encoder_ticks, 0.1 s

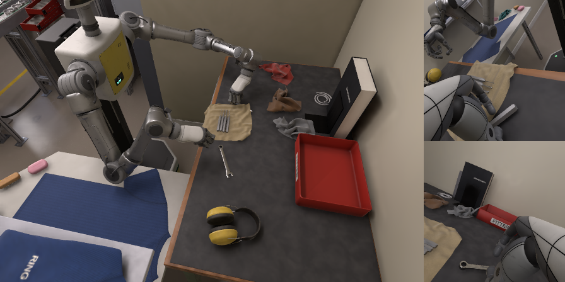R joints 20 29 -1 134 29 -88 32, 608 -274 1022, 31 26 -91, 94 2 33, 8, tips 17 34 123, 18 69 124, 7 47 80, -11 44 71. L joints 64 35 -45 76 101 -87 -72, 685 97 933, 8 -5 -100, 46 89 -1, 12, tips 16 -31 122, 18 -70 123, 7 -47 80, -11 -44 71. Torso joints 718. Base. Camera 775 -879 1820, -14 61 -78, 98 22 -1
2281,2373,2037,3567,2380,1043,2416,8,17,34,123,18,69,124,7,47,80,-11,44,71,2775,2443,1541,2913,3197,1057,1234,12,16,-31,122,18,-70,123,7,-47,80,-11,-44,71,718,0,0,2048

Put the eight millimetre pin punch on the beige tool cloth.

2281,2372,2037,3567,2380,1043,2415,8,17,34,123,18,69,124,6,47,80,-11,44,71,2775,2445,1529,2912,3200,1067,1228,12,17,-31,122,18,-70,123,7,-47,80,-11,-44,71,718,0,0,2048
